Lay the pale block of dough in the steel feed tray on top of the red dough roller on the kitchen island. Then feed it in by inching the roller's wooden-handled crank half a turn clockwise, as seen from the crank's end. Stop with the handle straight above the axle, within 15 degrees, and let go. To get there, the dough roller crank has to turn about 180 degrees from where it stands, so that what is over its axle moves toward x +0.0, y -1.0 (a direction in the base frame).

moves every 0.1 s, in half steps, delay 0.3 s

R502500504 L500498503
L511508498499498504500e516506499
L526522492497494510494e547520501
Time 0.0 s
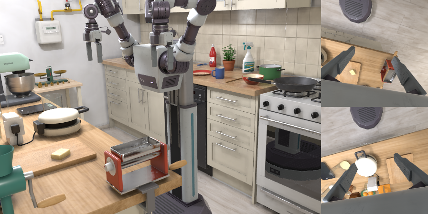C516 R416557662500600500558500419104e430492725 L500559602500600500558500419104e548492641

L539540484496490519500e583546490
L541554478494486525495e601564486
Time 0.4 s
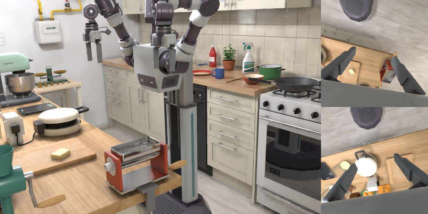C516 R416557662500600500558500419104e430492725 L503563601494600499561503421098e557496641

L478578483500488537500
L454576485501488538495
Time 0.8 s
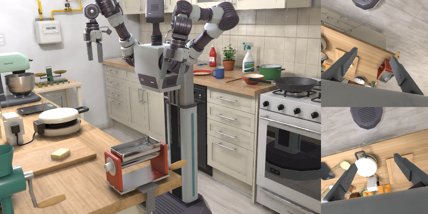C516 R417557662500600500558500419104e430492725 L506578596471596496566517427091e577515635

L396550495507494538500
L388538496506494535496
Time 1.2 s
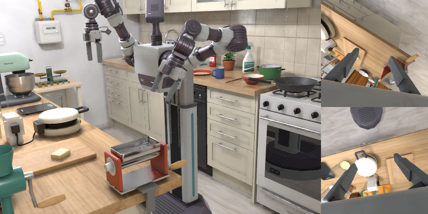C516 R416557662500600500558500419104e430492725 L490591593447585497563537432082e582538623

L377518497508492523500
L380514497508492519496
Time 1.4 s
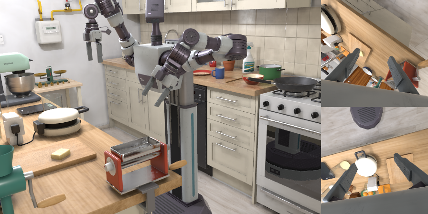C516 R416557662500600500558500419104e430492725 L481593593440580498561543434078e581542620

L382514497509492514500e373640417
L381514498507492510500e370606437
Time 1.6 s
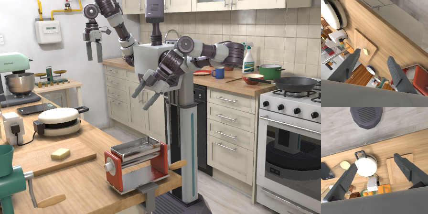C516 R416557662500600500558500419104e430492725 L466596592432573499558552437074e572554609

L381514498504492505500e369554451
L384518498502492501500e379522464
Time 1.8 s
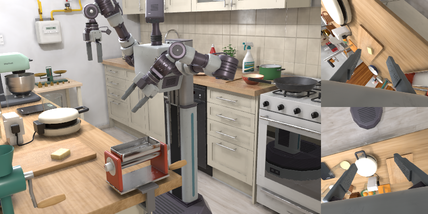C516 R416557662500600500558500419104e430492725 L457597592429570500556557440070e567562604

L388522496499490494500e386502472
L390530493496486492500e386490479
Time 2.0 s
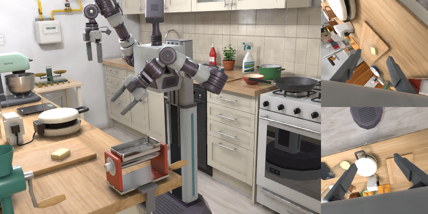C516 R416557662500600500558500419104e431492725 L442600591427568499556560444070e548575595

L392536487492484487500e378484486
L396544482490484483500e372476494
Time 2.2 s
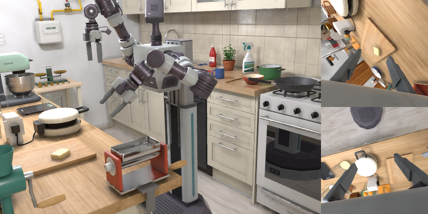C516 R416557662500600500558500419104e430492725 L430602590427569498558560445070e536576592

L407548477486482479500e369470504
L416552472481480476500e369466514
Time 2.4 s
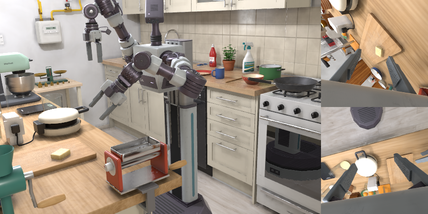C516 R416557662500600500558500419104e430492725 L422604590429570494562558447070e530575591

L430550470476478472500e370460523
R501500506 L445546466473480472500e381466528
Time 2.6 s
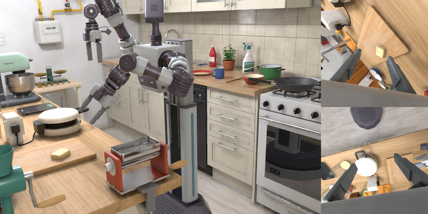C516 R416557662500600500558500419104e431492725 L412609588434575489568552448070e518573591

L461538466472480474500e394468535
L475534464472482474500e406470539
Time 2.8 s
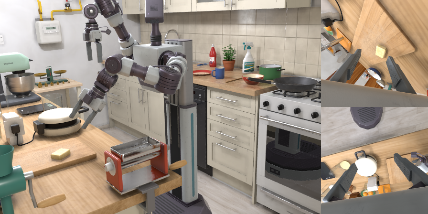C516 R416557662500600500558500419104e430492725 L401615584444580477577540451070e498568593

L484524465474482475500
L491516468474484478500
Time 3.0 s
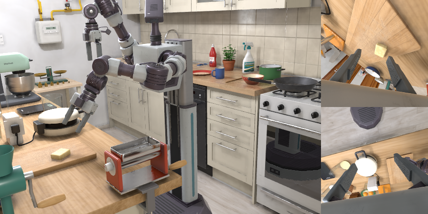C516 R416557662500600500558500419104e430492725 L397618582451582470582531452070e493566594

L499510474477488480500
L503506480480490483500
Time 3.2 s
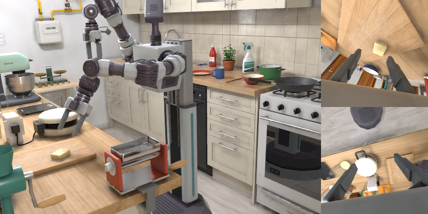C516 R416557662500600500558500419104e430492725 L394622577462582457588517455070e479561600

L506502485486492489500
L505500494492496494500
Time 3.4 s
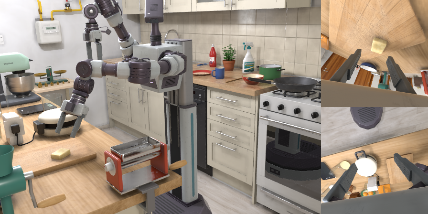C516 R416557662500600500558500419104e430492725 L393623575470581449590508458070e473561604

hold
hold
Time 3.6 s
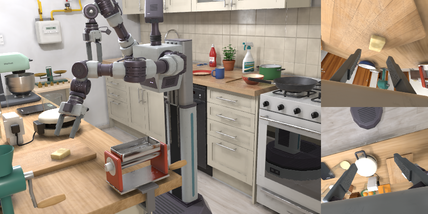C516 R416557662500600500558500419104e430492725 L393623573474580445591502460070e471561605

hold
hold
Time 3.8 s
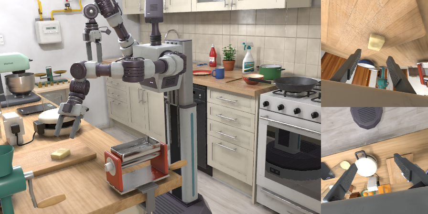C516 R416557662500600500558500419104e430492725 L393623573476579443592500460070e469560606

hold
L501498506
L502498507
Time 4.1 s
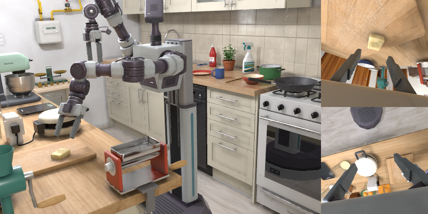C516 R416557662500600500558500419104e430492725 L394623573476579443592500461070e469560606

hold
hold
hold
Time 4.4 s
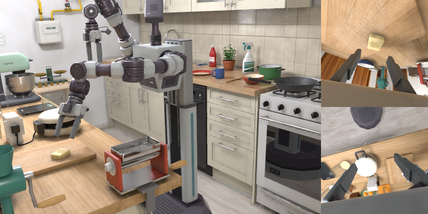C516 R416557662500600500558500419104e430492725 L394624573476579443592500460070e469560607

L496514495
L494530485
L490546477
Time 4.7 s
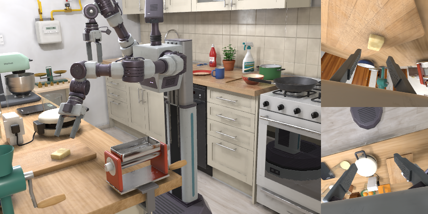C516 R416557662500600500558500419104e430492725 L394624573476579443592500460070e469561606

L488550473
L488550476
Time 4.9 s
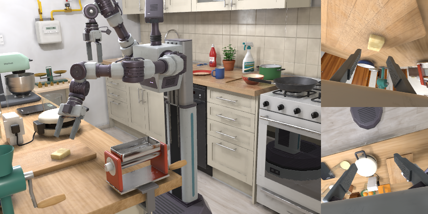C516 R416557662500600500558500419104e430492725 L393625572476579443592500461070e468561607

L490542480
L492530487
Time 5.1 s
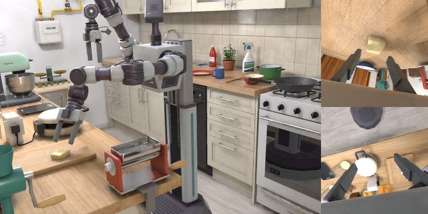C516 R416557662500600500558500419104e430492725 L392630569476579443592500461070e468564607

L494520491499500502474
L498512496
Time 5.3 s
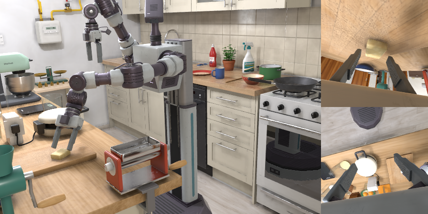C516 R416557662500600500558500419104e430492725 L390637566476579443592500461070e467568608

hold
L502498501
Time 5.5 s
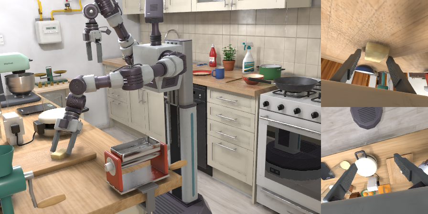C516 R416557662500600500558500419104e430492725 L390639565476579443592500461070e466570608

hold
hold
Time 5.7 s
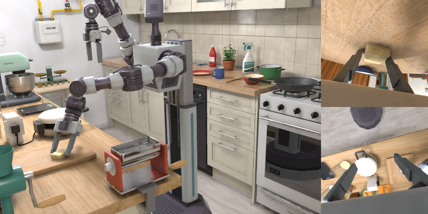C516 R416557662500600500558500419104e430492725 L390640564476579443592500461056e466570608

hold
hold
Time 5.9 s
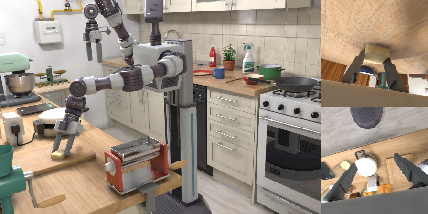C516 R416557662500600500558500419104e430492725 L390640564476579443592500461048e466570608

hold
L500498503500500500497
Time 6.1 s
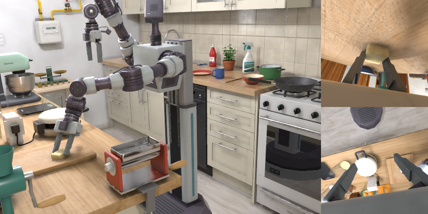C516 R416557662500600500558500419104e430492725 L390640564476579443592500461045e466570608

L500498503500500500496
L502498504500500500509
hold
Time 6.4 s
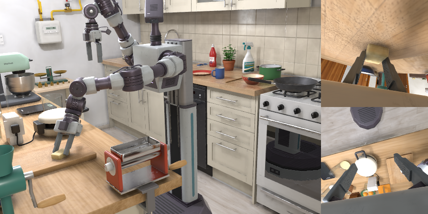C516 R416557662500600500558500419104e430492725 L390640564476579443592500461044e466570608

hold
hold
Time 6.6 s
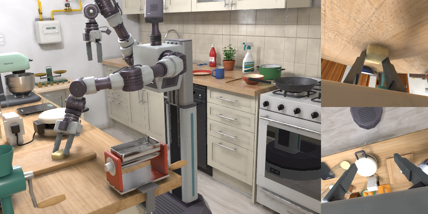C516 R416557662500600500558500419104e430492725 L390640564476579443592500461043e466570608

hold
hold
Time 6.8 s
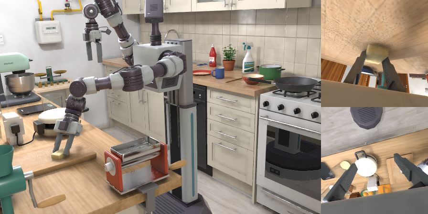C516 R416557662500600500558500419104e430492725 L390640564476579443592500461044e466570608

hold
L503472502
L507446500
L515426494500502500500
L516452495500502500500
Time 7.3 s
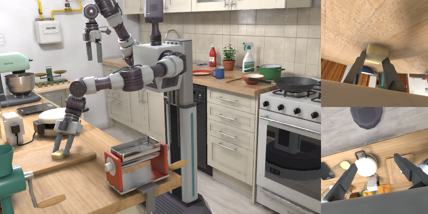C516 R416557662500600500558500419104e430492725 L390639564476579443592500461044e466570608

hold
hold
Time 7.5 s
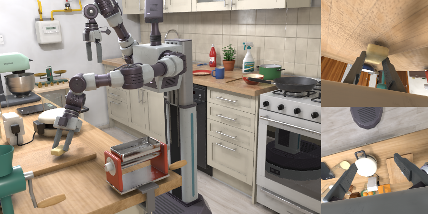C516 R416557662500600500558500419104e430492725 L391632563475579443592500460044e468566607

hold
hold
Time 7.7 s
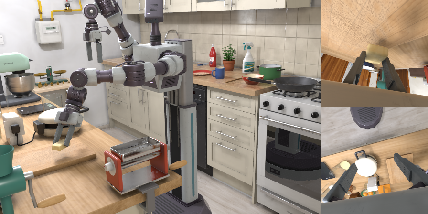C516 R417557662500600500558500419104e430492725 L392629563475579444592500460044e469565606

hold
hold
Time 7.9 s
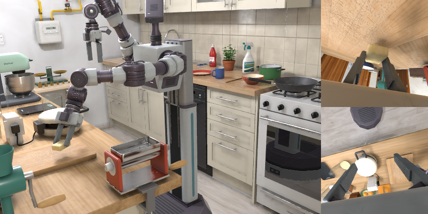C516 R416557662500600500558500419104e430492725 L392630563475579444592500460044e469565606

hold
L506488502
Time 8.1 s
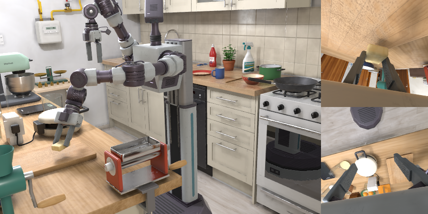C516 R416557662500600500558500419104e430492725 L392630563475579444592500460044e469565606

L510478500500502500500
L512470497
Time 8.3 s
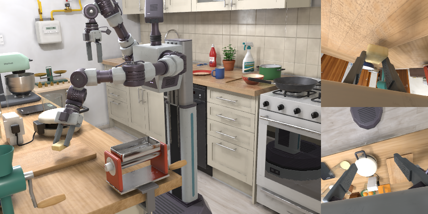C516 R416557662500600500558500419104e430492725 L392630563475579444592500460044e469565606

L518466493500502500500
L536448482501508498500
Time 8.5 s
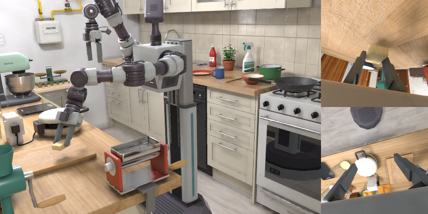C516 R416557662500600500558500419104e430492725 L393628562475579444591500459044e470564605

L558426469501514498500
L576416459501520498500
